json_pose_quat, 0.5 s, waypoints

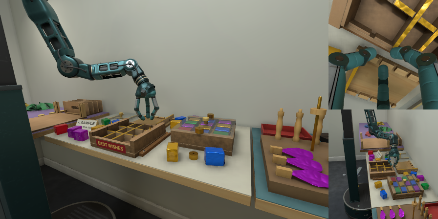R 272 -389 80, -1 -2 -100, 3 100 -2, 27, tips 0 -22 153, 19 11 153, -19 11 153. Base. Camera -318 -777 261, 87 44 -21, 44 -90 -4
{"arm": {"position": [0.272, -0.389, 0.080], "rotation": [0.004, -0.017, -1.000, 0.009], "gripper": 0.027, "thumb": [0.000, -0.022, 0.153], "index": [0.019, 0.011, 0.153], "middle": [-0.019, 0.011, 0.153]}, "base": [0.000, 0.000, 0.000]}

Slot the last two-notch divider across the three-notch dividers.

{"arm": {"position": [0.396, -0.418, 0.079], "rotation": [0.001, -0.014, -1.000, -0.002], "gripper": 0.028, "middle": [-0.020, 0.011, 0.153]}}
